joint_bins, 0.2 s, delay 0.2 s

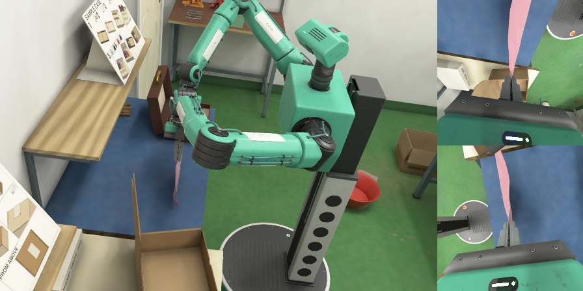R joints 132 18 -139 111 -36 32 -43, 524 -29 1033, 0 38 -92, 100 1 1, 2. L joints 109 34 -108 112 96 -99 -15, 517 189 1042, 0 37 -93, -100 -1 -1, 2. Torso joints 645. Base. Camera 417 1350 2007, -3 -79 -61, -99 -6 13

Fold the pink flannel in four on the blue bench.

115 131 134 121 113 132 134 7 123 125 125 120 123 132 124 7 128 128 128 128
